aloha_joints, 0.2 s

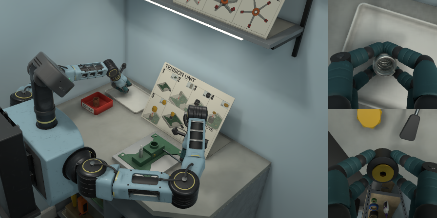R joints 90 54 -78 98 -89 102 -155, 491 -258 931, 0 0 -100, 95 32 0, 20, tips 20 -17 130, 19 19 130, -19 19 130, -19 -18 130. L joints 80 44 -89 47 72 -49 120, 707 457 816, 54 19 -82, 33 -94 0, 0, tips 20 6 126, 19 -5 126, -19 -9 128, -19 13 130. Torso joints 598. Base. Camera -365 -979 1954, 57 59 -58, 75 -66 6
[1.392, 0.763, -1.546, 0.821, 1.249, -0.857, 2.100, 0.00, 0.020, 0.006, 0.126, 0.019, -0.005, 0.126, -0.019, -0.009, 0.128, -0.019, 0.013, 0.130, 1.562, 0.947, -1.359, 1.707, -1.553, 1.774, -2.706, 0.18, 0.020, -0.017, 0.130, 0.019, 0.019, 0.130, -0.019, 0.019, 0.130, -0.019, -0.018, 0.130, 0.598, 0.000, 0.000, 0.000]

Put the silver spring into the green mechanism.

[1.456, 0.799, -1.595, 0.891, 1.268, -0.892, 2.126, 0.00, 0.018, -0.010, 0.117, 0.019, 0.021, 0.107, -0.019, 0.022, 0.105, -0.019, -0.022, 0.105, 1.563, 0.949, -1.358, 1.711, -1.553, 1.774, -2.704, 0.04, 0.016, 0.008, 0.118, 0.027, -0.019, 0.105, -0.012, -0.020, 0.104, -0.011, 0.019, 0.107, 0.599, 0.000, 0.000, 0.000]
